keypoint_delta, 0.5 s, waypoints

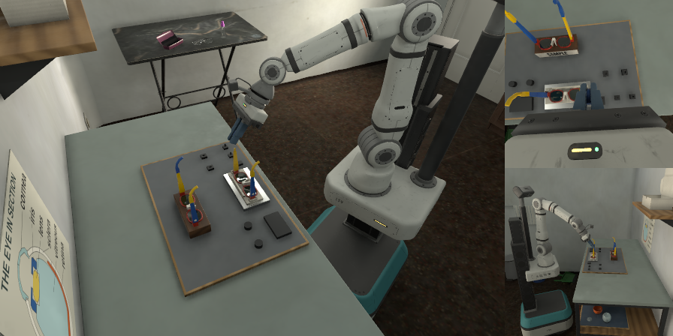R -54 589 788, -50 83 -24, -43 0 90, 7. Base. Camera 741, 0 67 74, 100 0 0

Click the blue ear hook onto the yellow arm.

R504496479497501507503501495
